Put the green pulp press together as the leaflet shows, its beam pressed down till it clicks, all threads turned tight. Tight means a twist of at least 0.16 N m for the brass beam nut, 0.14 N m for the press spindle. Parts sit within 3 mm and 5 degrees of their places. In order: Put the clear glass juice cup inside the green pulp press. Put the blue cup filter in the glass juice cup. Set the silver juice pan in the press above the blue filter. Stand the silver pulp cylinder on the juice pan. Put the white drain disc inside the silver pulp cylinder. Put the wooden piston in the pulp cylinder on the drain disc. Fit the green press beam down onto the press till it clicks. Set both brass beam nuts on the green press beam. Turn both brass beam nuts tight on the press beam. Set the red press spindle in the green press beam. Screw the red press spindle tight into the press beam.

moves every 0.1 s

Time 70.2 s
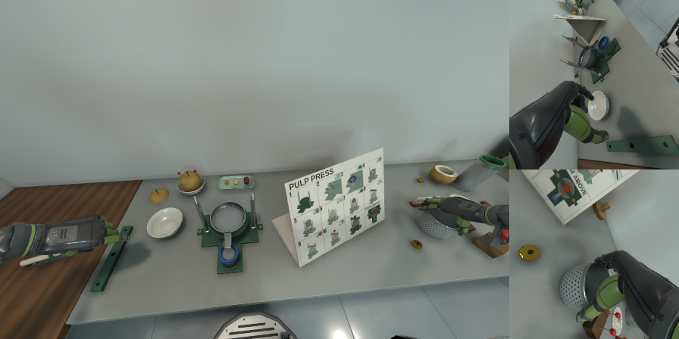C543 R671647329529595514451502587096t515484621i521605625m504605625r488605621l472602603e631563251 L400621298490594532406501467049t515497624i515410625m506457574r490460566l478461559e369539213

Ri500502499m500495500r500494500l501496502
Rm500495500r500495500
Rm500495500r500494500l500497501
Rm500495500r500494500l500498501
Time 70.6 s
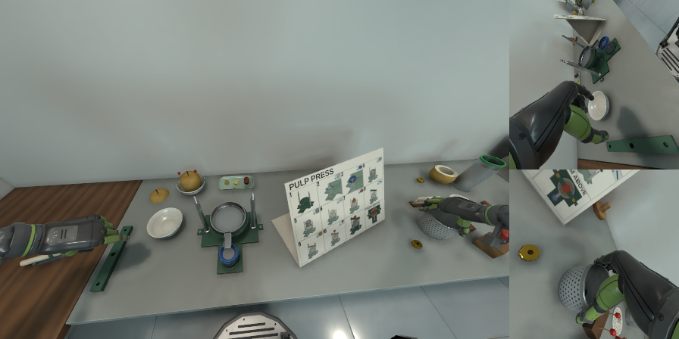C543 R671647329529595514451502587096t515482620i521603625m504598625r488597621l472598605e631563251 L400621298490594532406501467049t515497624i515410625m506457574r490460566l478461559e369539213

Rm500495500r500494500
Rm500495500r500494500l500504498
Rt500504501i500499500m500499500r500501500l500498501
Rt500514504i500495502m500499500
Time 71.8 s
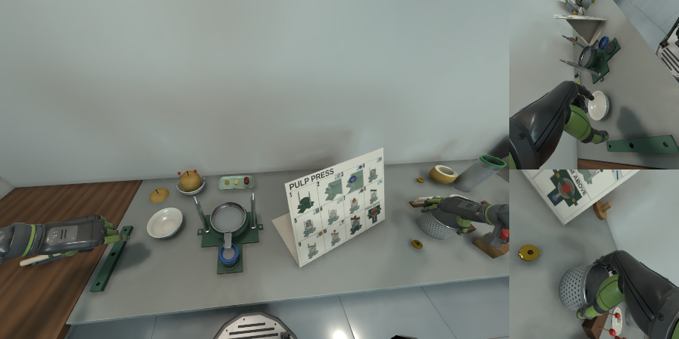C543 R671647329530594514451503587093t516489623i521596627m504597625r487596622l472595607e632563251 L400621298490594532406501467049t515497624i515410625m506457574r490460566l478461559e369539213

R499468500i500494501m500488500
R499455499
R499448499
R500446499
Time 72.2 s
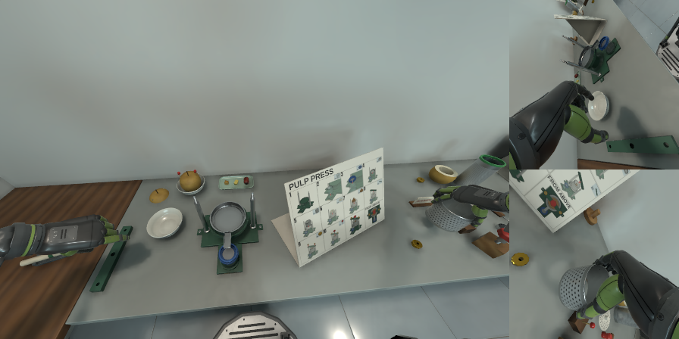C543 R671629329529595514452502588093t516488623i521596627m504597626r487596622l472595607e632562242 L400621298490594532406501467049t515497624i515410625m506457574r490460566l478461559e369539213

R499445499 L499500500
R498446500t497518503i499495501
R494447500500499500500
R488448500
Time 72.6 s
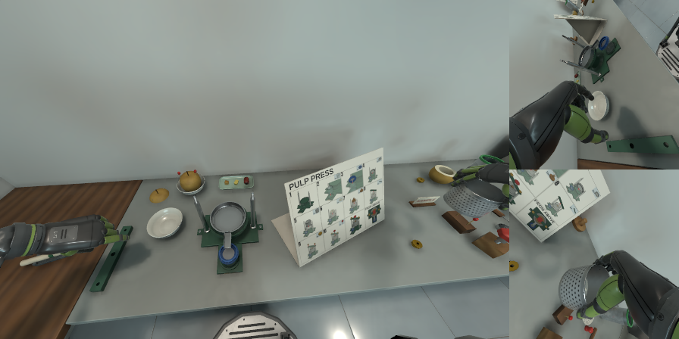C543 R670606329529595514452502588093t516489623i521596627m504597626r487596622l472595607e633562238 L400621298490594532406501467049t515497624i515410625m506457574r490460566l478461559e369539213

R480452499
R471456499500499500500
R463462499500498500500
R456470499500498500500
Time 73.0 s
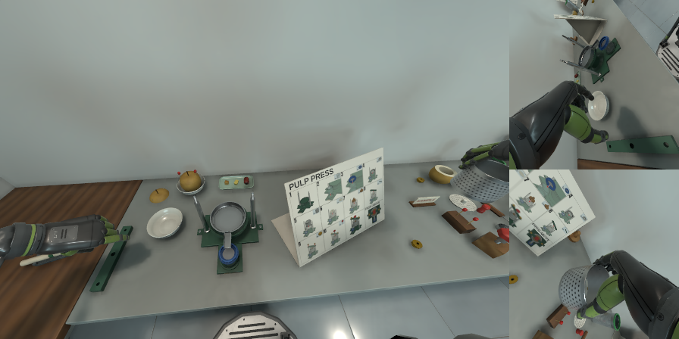C543 R661589329529595514451502587093t515489623i521596627m504597626r487596622l472595607e633561236 L400621298490594532406501467049t515497624i515410625m506457574r490460566l478461559e369539213

R451478499500498500500t496517502m501488499
R449485499500498500500
R448489499500498500500
R447491499500497500500
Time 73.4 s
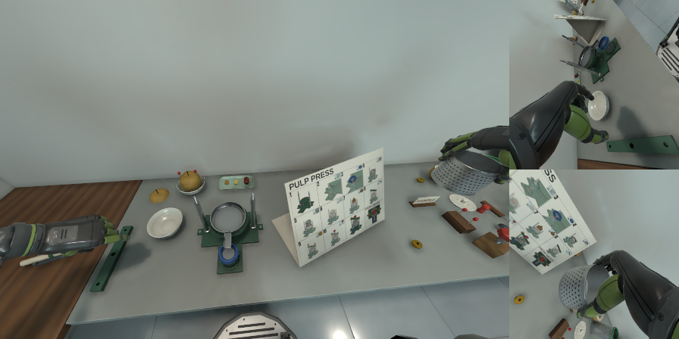C543 R637580329530594516449502586093t515489623i521597627m504597625r487596622l472595607e633562234 L400621298490594532406501467049t515497624i515410625m506457574r490460566l478461559e369539213

R447492499e499500505
R447493499499498501500e499501508
R448492499500498501500
R448492499500497500500
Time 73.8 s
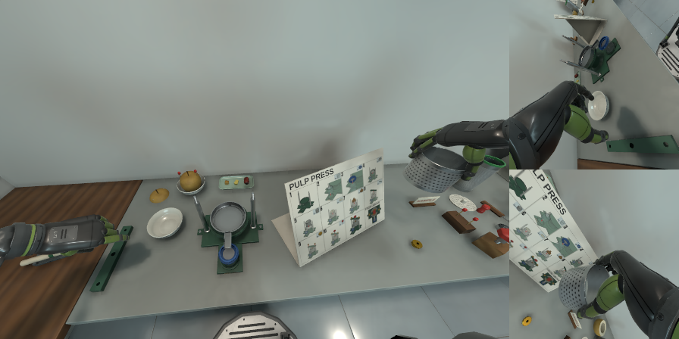C543 R614577329529594517446502584093t515489623i521597627m504597625r487596622l472595607e633561237 L400621298490594532406501467049t515497624i515410625m506457574r490460566l478461559e369539213

R448493499
R448492499500498500500
R448492498500497500500t495516502i499494501m501488500r502494500
R448493498
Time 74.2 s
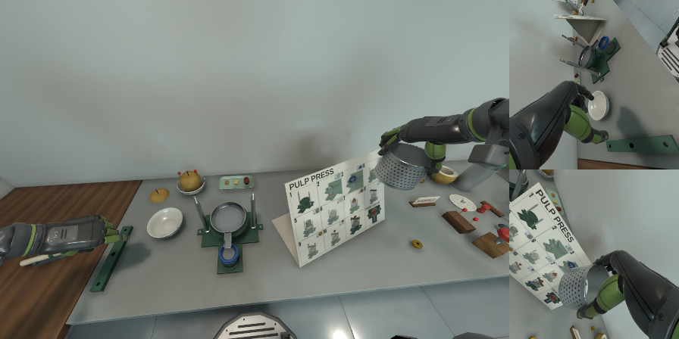C543 R591574329529594518443502582093t515489623i521597627m504597625r488596622l472595607e632558246 L400621298490594532406501467049t515497624i515410625m506457574r490460566l478461559e369539213

R448492499500498501500
R448492499500498501500
R448492498500498500500e487480537
R448492498499497500500
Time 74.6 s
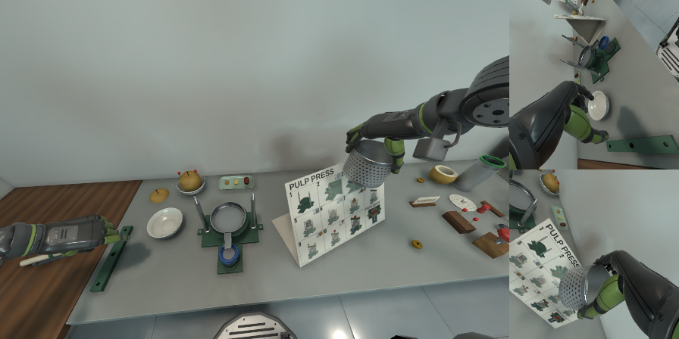C543 R568571329528594519441501580092t514489623i521596627m504597626r488596622l472595607e628551262 L400621298490594532406501467049t515497624i515410625m506457574r490460566l478461559e369539213

R449492499t497515502r501493501
R449493498500498500500
R449492498501497500500
R449492498
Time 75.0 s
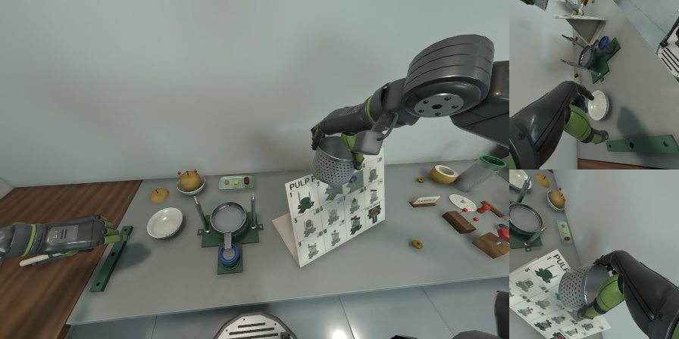C543 R545568329528594520438502578092t514489623i521596627m504597626r488596622l472595607e618542279 L400621298490594532406501467049t515497624i515410625m506457574r490460566l478461559e369539213

R449492498500498501500e463478535
R449491498500497501500e460477531
R449491498e457479529
R450492498500498500500e454481526
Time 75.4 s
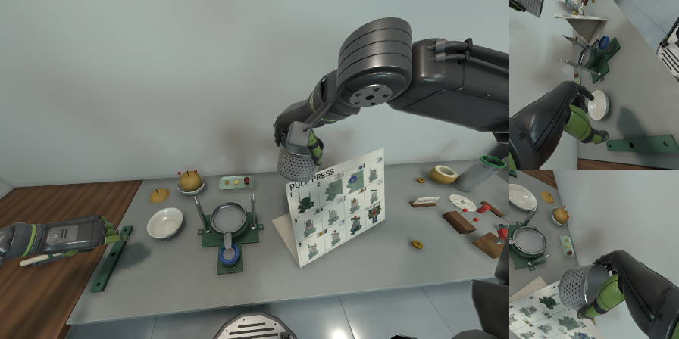C543 R522565329526594521435501576092t514489623i521596627m504597626r488596622l472595607e600532294 L400621298490594532406501467049t515497624i515410625m506457574r490460566l478461559e369539213

R450493498500498500500t498514502m500487500e453483522
R450493498501498500500e452485519
R450495497501497500500e452488516
R450501498500497501500e452492513
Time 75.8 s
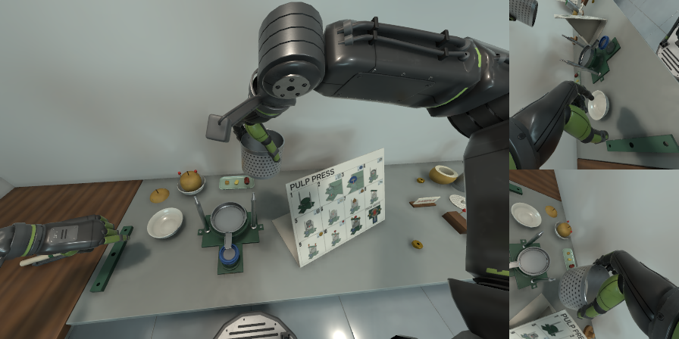C543 R499562328527594522433501574092t515489623i521596627m504597626r488596622l472595607e579525303 L401621298490594532406501467049t515497624i515410625m506457574r490460566l478461559e370539213

R453510498500498501500
R457521498
R466532498500498501500
R476541498
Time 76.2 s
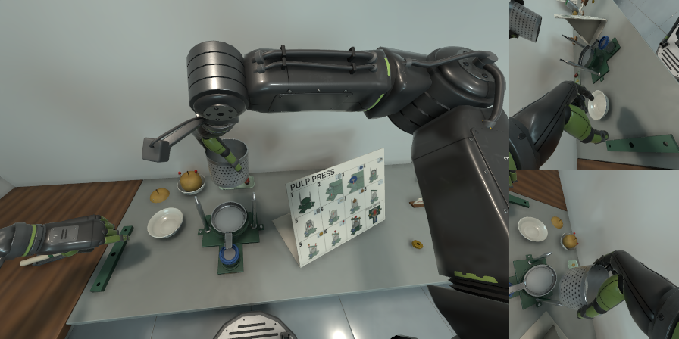C543 R480572328526594523431501572092t515489623i521596627m504597626r488596622l472595607e562528308 L401621298490594532406501467049t515497624i515410625m506457574r490460566l478461559e370539213

R486547499
R495550499501500500500e489521508
R499551498
R501551498
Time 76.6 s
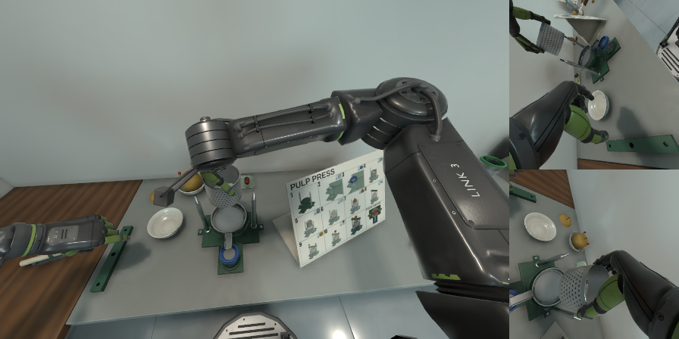C543 R475594328525594524430501572092t515489623i521596627m504597626r488596622l472595607e556537312 L401621298490594532406501467049t515497624i515410625m506457574r490460566l478461559e370539213

R501550499
R501548499
R501542499e495523504
R501531499e494516502
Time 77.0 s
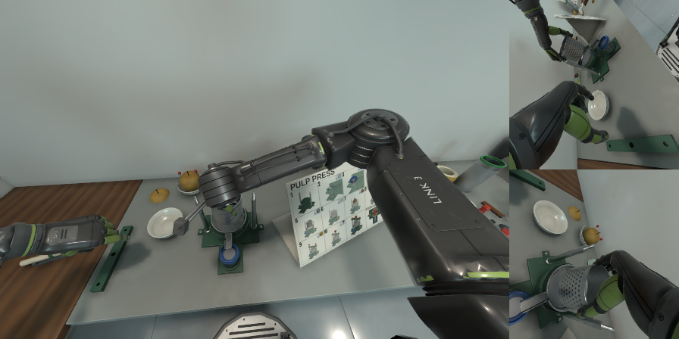C543 R475615328525594524430501572092t515489623i521596627m504597626r488596622l472595607e554550314 L401621298490594532406501467049t515497624i515410625m506457574r490460566l478461559e370539213

R502519499
R502508498
R501501499
hold
hold
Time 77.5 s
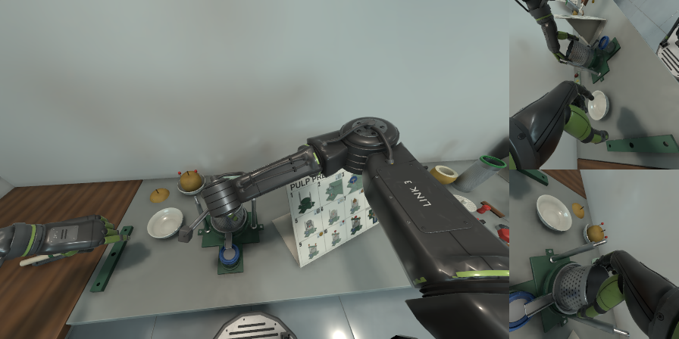C543 R475621328525594524430500572092t515489623i521596627m504597626r488596622l472595607e553553315 L401621298490594532406501467049t515497624i515410625m506457574r490460566l478461559e370539213

hold
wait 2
R503498498
hold
hold
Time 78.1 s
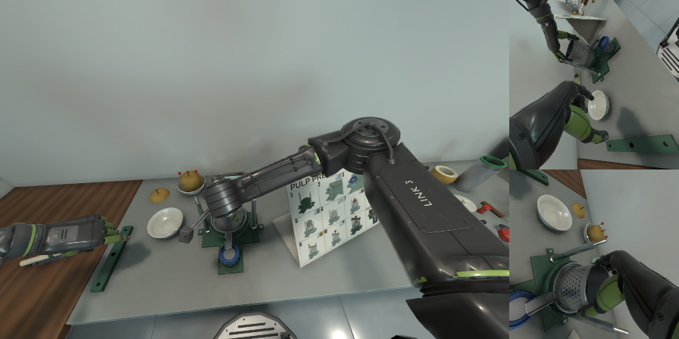C543 R476621327525594524430500571092t515489623i521596627m504597626r488596622l472595607e554553315 L401621298490594532406501467049t515497624i515410625m506457574r490460566l478461559e370539213

hold
R500504499500500499500
R499509499501499499500
R500510499
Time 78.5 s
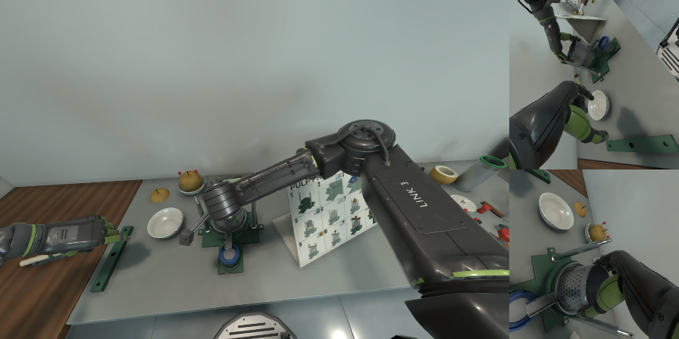C543 R475624327526593525429501571092t515489623i521596627m504597626r488596622l472595607e553554315 L401621298490594532406501467049t515497624i515410625m506457574r490460566l478461559e370539213

R501507499
R501504499
hold
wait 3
Rt499507501i499497500m500493500r501497500
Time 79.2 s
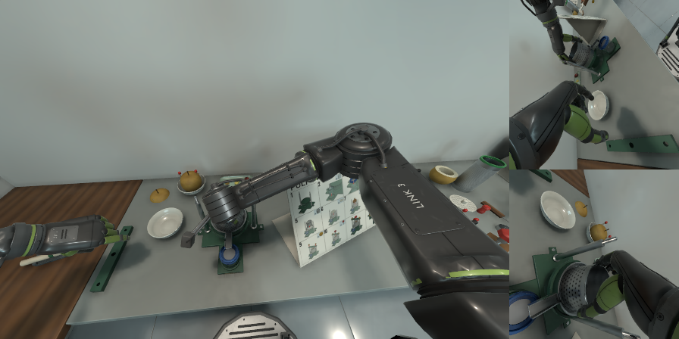C543 R475626327526593525429500571093t515489623i521596627m504598626r488597622l472595607e552556315 L401621298490594532406501467049t515497624i515410625m506457574r490460566l478461559e370539213

Rt499500500i500499500m500499500r500500501
Rt500498500i500502500m500502500r500502500l500502499
Rt500496499i500504499m500504500r500504500l500504498
Rt500493498i500511495m500511498r500511498l500511494
Rt500492495i500518491m500513496r500514496l500515491
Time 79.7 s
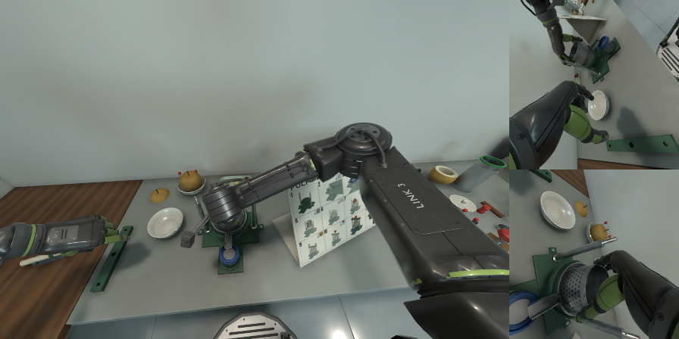C543 R475626327526593525429500571096t515482621i521602625m504606625r488605621l472603603e552556315 L401621298490594532406501467049t515497624i515410625m506457574r490460566l478461559e370539213

Rt500494496i500520489l500511493
Rt500500499i500510494m500504498
Rt502502501i500498500
hold
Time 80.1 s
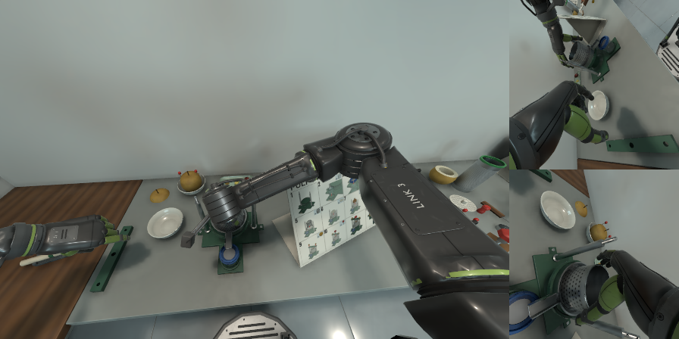C543 R475626327526593525429501571096t516481619i521614619m504612622r488613618l472611598e552556315 L401621298490594532406501467049t515497624i515410625m506457574r490460566l478461559e370539213

Rl500499500
Rt498501500
R501495500
R501488499l500500501
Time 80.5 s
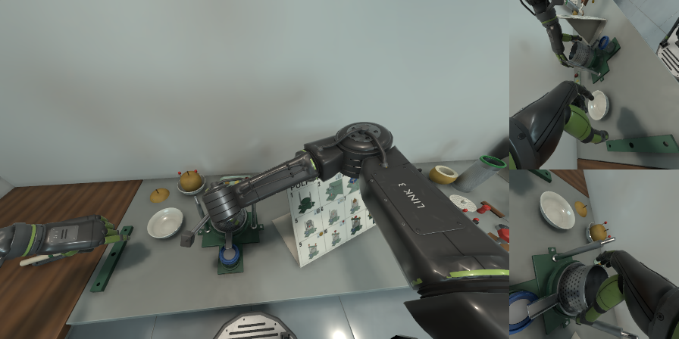C543 R475624328526593525429501571096t515482619i521612621m504612622r488613618l472610598e552556315 L401621298490594532406501467049t515497624i515410625m506457574r490460566l478461559e370539213

R502481499
R501478499
R501478499e499484498
R501481499
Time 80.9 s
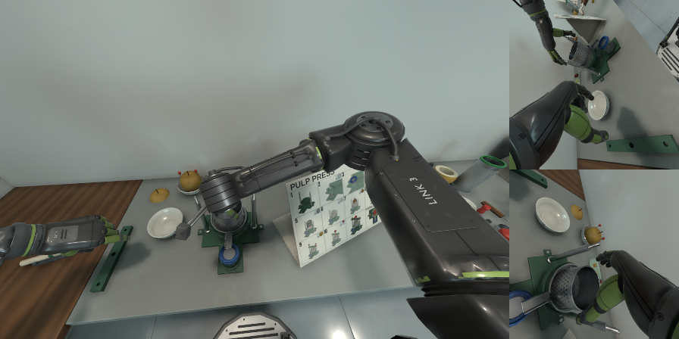C543 R475617327526593525429500571096t515482619i521612621m504612622r488613618l472610599e553550314 L401621298490594532406501467049t515497624i515410625m506457574r490460566l478461559e370539213

R501486499
R501493499
hold
hold
Li501499500m500500501
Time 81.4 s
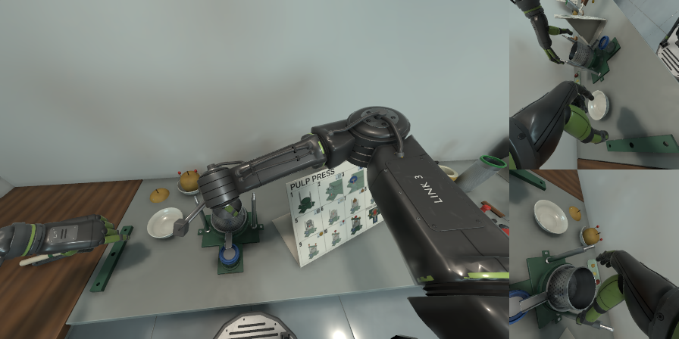C543 R475613327526593525430501571096t515482619i521612621m504612622r488613618l472609599e554548314 L401621298490594532406501467049t515497624i515410625m506457574r490460566l478461559e370539213

Lt500504501i502495501m500499512
Lt500509500i505489500m499486534
Lt500513499i506487499m499456547
Lt500511498i507490498m501443536
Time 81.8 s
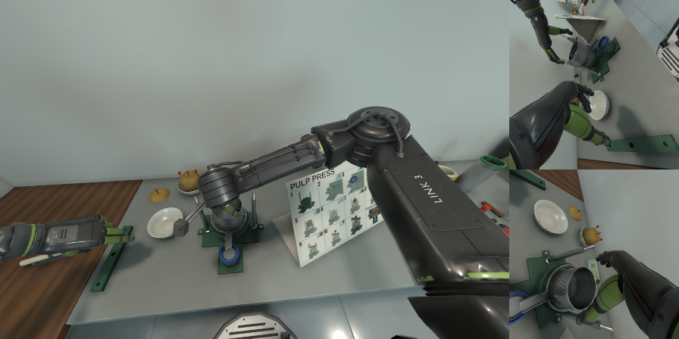C543 R475613328526593525430501571096t515482619i521612621m504612622r488613618l472609599e554548314 L401621298490594532406501467080t515508624i521397625m505430619r490460566l478461559e370539213

Li504495499m501453515
Lm501475501
hold
Lm500497500
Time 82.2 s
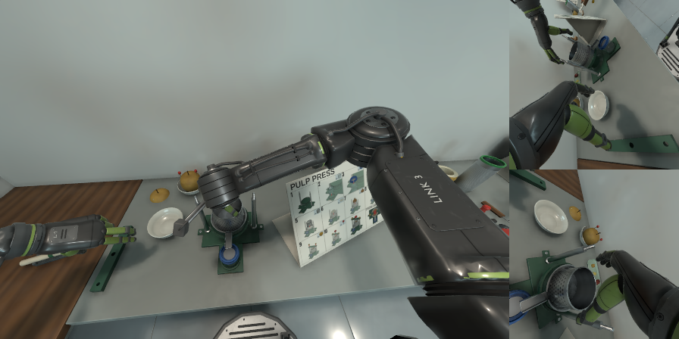C543 R475613327526593525430501571096t515482619i521612621m504612622r488613618l472609599e554548314 L401621298490594532406501467096t515512623i523395624m506394625r490460566l478461559e370539213

Ri500499500m500499500l500501499
Rt500501501i498498501m500483501r500491502l500499501
Rt500503502i496496502m500453490r500460499l501479508
Rt500505503i495495503m501440468r501433474l505446500
Rt501505502m502453455r502443453l507434472
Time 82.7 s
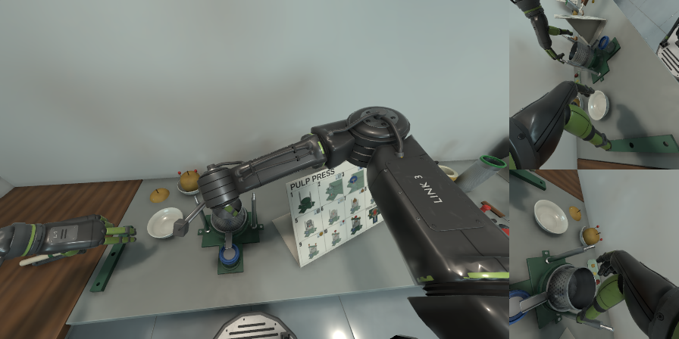C543 R475613327526593525430501571088t515484621i517609622m504565611r488569615l474583607e554548314 L401621298490594532406501467096t515512623i523395624m506394625r490460566l478461559e370539213

Rt500504502m502479465r501471452l504457455
Rr500494474l501485464
Ri500499500m501499494r501499491l500499483
hold
